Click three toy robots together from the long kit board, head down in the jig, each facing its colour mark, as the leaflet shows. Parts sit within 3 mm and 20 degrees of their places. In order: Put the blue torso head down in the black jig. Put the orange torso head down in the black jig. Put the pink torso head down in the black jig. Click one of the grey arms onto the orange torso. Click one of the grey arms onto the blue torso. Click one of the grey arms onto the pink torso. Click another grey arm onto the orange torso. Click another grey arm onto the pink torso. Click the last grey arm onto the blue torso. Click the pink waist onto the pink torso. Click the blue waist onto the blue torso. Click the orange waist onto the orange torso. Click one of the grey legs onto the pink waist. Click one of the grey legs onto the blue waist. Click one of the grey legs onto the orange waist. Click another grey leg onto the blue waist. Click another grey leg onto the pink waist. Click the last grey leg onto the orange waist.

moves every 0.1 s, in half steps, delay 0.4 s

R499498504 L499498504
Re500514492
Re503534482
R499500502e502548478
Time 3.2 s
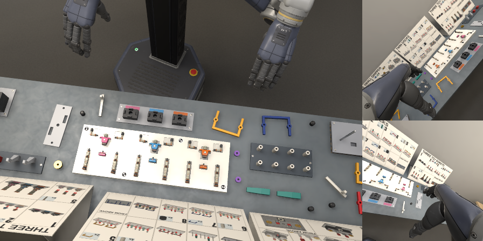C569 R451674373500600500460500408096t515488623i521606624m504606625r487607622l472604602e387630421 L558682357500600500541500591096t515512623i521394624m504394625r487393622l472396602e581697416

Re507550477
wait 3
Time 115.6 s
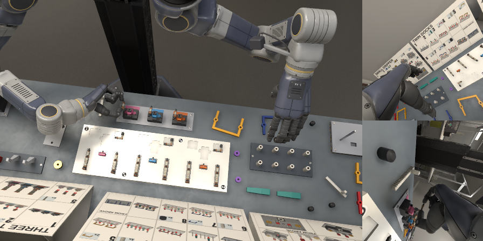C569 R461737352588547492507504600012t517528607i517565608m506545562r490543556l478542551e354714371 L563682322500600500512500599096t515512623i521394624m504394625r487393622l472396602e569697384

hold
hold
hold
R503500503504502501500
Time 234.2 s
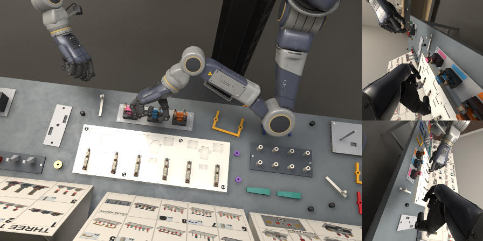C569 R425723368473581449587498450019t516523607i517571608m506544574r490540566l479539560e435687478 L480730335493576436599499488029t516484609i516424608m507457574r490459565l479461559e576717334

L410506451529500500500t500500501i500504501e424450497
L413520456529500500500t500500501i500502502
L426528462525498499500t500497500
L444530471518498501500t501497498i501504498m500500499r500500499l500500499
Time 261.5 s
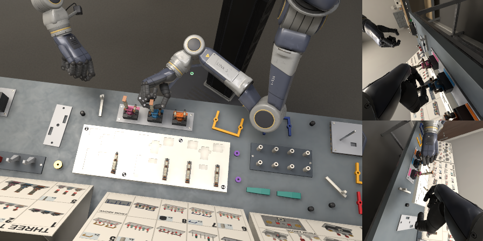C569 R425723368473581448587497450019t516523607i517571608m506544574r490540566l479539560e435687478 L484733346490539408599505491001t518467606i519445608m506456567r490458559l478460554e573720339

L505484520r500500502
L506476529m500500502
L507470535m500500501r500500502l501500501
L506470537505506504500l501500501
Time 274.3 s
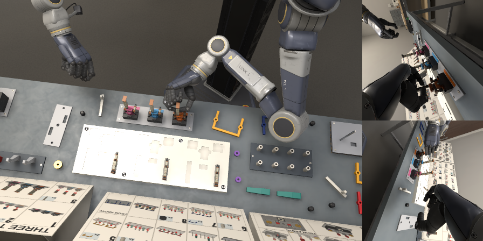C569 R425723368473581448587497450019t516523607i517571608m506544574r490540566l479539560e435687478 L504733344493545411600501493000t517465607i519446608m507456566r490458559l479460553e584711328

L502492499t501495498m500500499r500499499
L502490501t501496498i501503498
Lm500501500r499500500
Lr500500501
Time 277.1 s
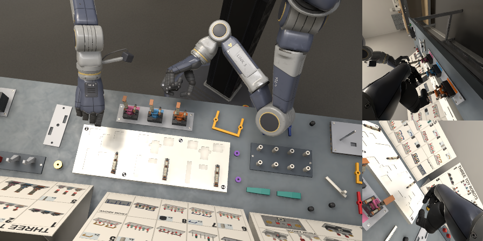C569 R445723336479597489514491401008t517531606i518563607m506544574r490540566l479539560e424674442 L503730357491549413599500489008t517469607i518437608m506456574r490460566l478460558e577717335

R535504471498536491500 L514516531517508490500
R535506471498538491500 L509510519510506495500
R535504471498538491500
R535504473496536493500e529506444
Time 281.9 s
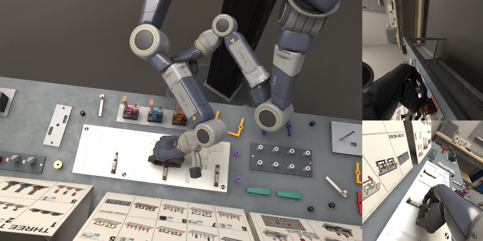C569 R496747305497598480401500512008t517531606i518563607m506544574r490540566l479539559e485690378 L506739374486569429596493474008t517469607i518437608m506456574r490460566l479461559e577722340

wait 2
Ri500495500
Ri500495500
Rt500501500i501495500
Rt500498500i500499500
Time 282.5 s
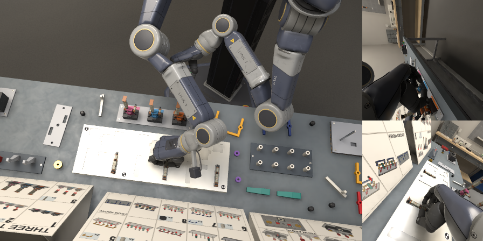C569 R496747305497598480401500512003t517534606i518560608m506544574r490540566l479539559e485690378 L506739374486569429596493474008t517469607i518437608m506456574r490460566l479461559e577722340

Rt500500499i500498498
Rt501503498i501496497m500500497r500500497l501501498
Rt501505498
Rt501505498i501495498m500500497l501501497
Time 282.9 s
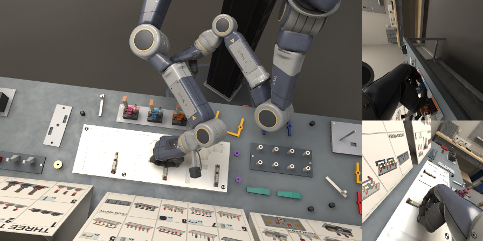C569 R496747305497598480401500512000t517535606i519556608m506544574r490540566l479539559e485690378 L506739374486569429596493474008t517469607i518437608m506456574r490460566l479461559e577722340

Rt500505498m500500497r500500497
Rm500500497l500500498
Rm500500497r500500497l500500498
Ri501495497m500500497r500500497l500500498
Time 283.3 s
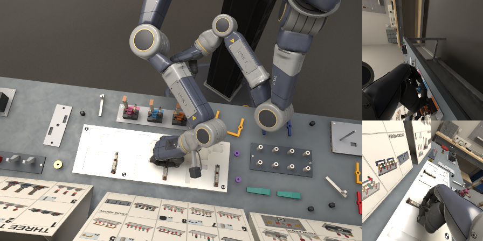C569 R496747305497598480401500512000t518535606i519555607m506544572r490540564l479540558e485690378 L506739374486569429596493474008t517469607i518437608m506456574r490460566l479461559e577722340

R501498502
R501492502m500500497r500501497l500501498
R499484502
R499476502t501506497i501494497m500500497l500501498
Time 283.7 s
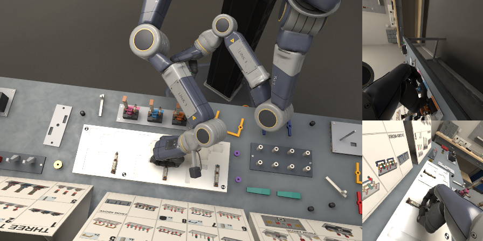C569 R496747305497598480401500512000t518535606i519555608m506544568r491540561l479540555e485690378 L506739374486569429596493474008t517469607i518437608m506456574r490460566l479461559e577722340

R499474502
R499476502m500501498r499501499l500501498
R499480502
R499486504
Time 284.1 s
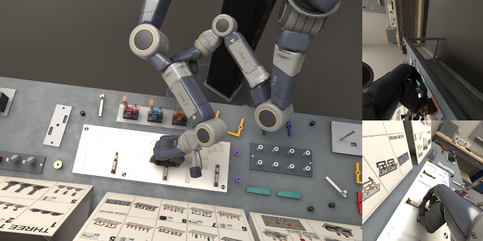C569 R496746305497598480401500512000t518535606i519555608m506544565r491541558l479541553e484689378 L506739373486569429596493474008t517469607i518437608m506456574r490460566l479461559e577722340

R501492504t500506497r500502499
R501496502
hold
R499498502
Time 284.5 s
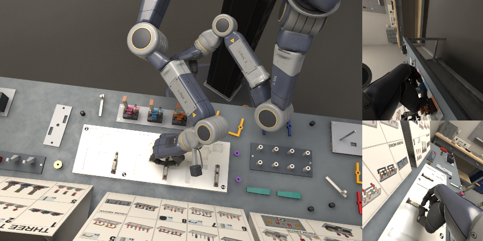C569 R496741305497598480401500512000t518535606i519554608m506545563r490542556l478542551e483687378 L506739374486569429596493474008t517469607i518437608m506456574r490460566l479461559e577722340

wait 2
Lt500501501i499499502
Lt501507509i498490511
Lt501519516i497475517
Lt500531516i497466513
Lt499531509i499472505
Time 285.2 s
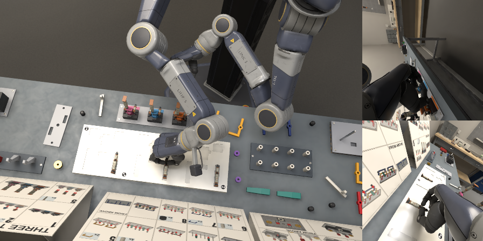C569 R496740305497598480401500512000t518535606i519554608m506545562r490543556l478542550e483687378 L506739374486569429596493474008t517469607i518437608m506456574r490460566l479461559e577722340

Lt498525501
Lt497513498i501491499
Lt498507498
hold
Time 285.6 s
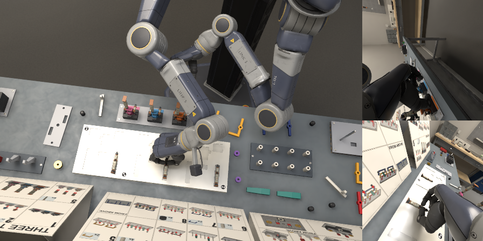C569 R496740305497598480401500512000t518535606i519554608m506545562r490543556l478542550e483687378 L506739374486569429596493474037t518487622i515413625m506456574r490460566l479461559e577722340

R499492502498500499500 Lt500490502i500511502
R495472495492498498500 Lt500482502i500517502
R492446485486494498500 Li500516501
R487422482478492498500 Lt500489500i500511500
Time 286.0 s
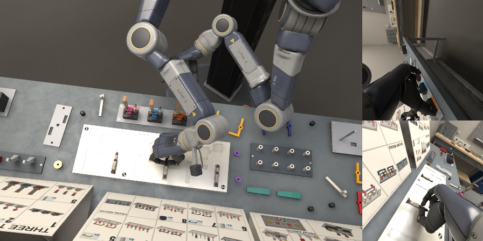C569 R496740305497598480401500512000t518535606i519554608m506545562r490543556l478542550e483687378 L506739374486569429596493474071t515511623i515394624m506456574r490460566l479461559e577722340

R485410481472490496500e448474506 Lt500490500i500511500
R484412485468490495500 Lt500487500i500512500
R483422493468488495500 Li500512500
R486440506466488495500t501507497 Lt500491500i500512500
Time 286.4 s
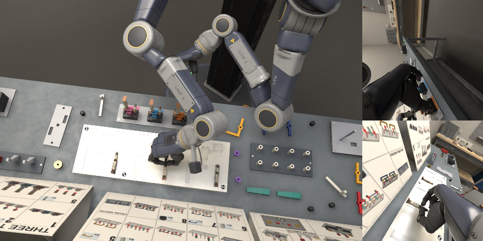C569 R495734303499597475400501510000t518535606i519554608m506545562r490543556l478542550e480686378 L506739374486569429596493474049t515497625i515410626m506456574r490460566l479461559e577722340

R488458520466488495500 L498496499499502502500t500492500i500511500
R490474535466490495500 L492492491502508507500t500491500i500505500
R490480543466490496500e443530552 L484486483503516511500t500500499i500502499
R492474541465490498500e448524552 L480480476506524516500t500490497i501512497m500500499r500500499l500500499
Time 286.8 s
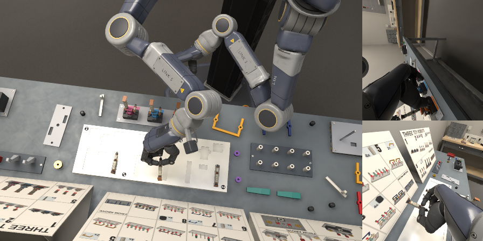C569 R492715298505589454400506501000t518535606i519554608m506545562r490543556l478542550e468682381 L506739374486569429596493474029t515484625i515423626m506456574r490460566l479461559e577722340

R493466540465492498500e455522549 L480476474508528517500t500497500i500503500m500500501r499500500l500500501
R491462537466492496500e460522551 L486472475510530517500t501488498i501509498m500500499r500500499l500500499
R491460537466492496500e464522552 L489470480509532519500t502479494i503517494m500500497r500500497l500500498
R492466543466492496500e465526559 L495468482509532519500t500498500i500502500m501500500r500499500l500501500
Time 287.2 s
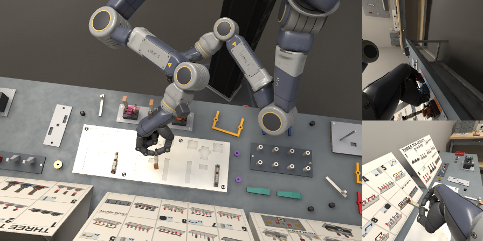C569 R489708304512573433401508491000t518535606i519555608m506545562r490543556l478542550e455688391 L503737371478569431595498468016t515475625i516432625m506456574r490460566l479461559e580717335

R493472548466492496500e471534566 L498466485512532518500t499508502i498491503m500500502r500500501l500500501
R492470550466490496500e486556579 L504458485512532518500m500500502
R495468548466490496500e502572586 L512448480510532517500m500500501
R495470540472492496500e511562572 L522432473508532517500
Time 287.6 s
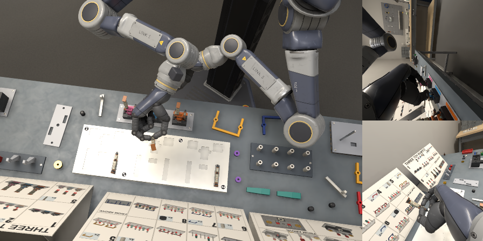C569 R488699311518553417402506483000t518535606i519555608m506545562r490543556l478542550e446693402 L499731366455568443585513448000t516464622i517443623m506456573r490460565l479461558e592700321

R496472530480494496500 L531420463506528516500
R497480518486496498500 L537416452503522511500
R499488510490498497500 L535416443500518508500
R498494506 L528416439498516506500
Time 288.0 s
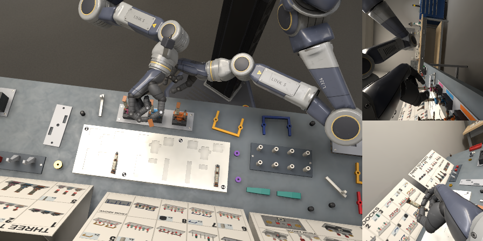C569 R486691321526530408403503474000t518536606i519555608m506545562r490543556l478542550e443704419 L499722363434565461568527432011t515471624i515435626m506456574r490460566l479461559e611681318

R499496504498500499500 L520416437499514504500
L507418433501514504500
L491420431501514504500
L470424431499514502500
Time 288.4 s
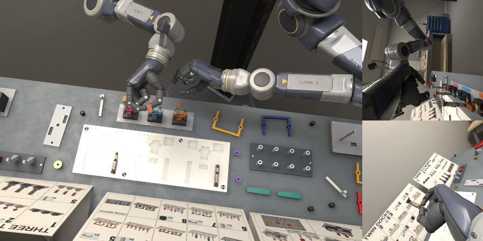C569 R486686325529518406404502471000t518536606i519555608m506545562r490543556l478542550e444709426 L506704353424559475552534422012t515472624i515435626m506456574r490460566l479461559e630660326

L454430437499514502500e444486457
L449446454501512502500e445516453
L454464470502510501500e451526459
L468478482500506500500e462514473
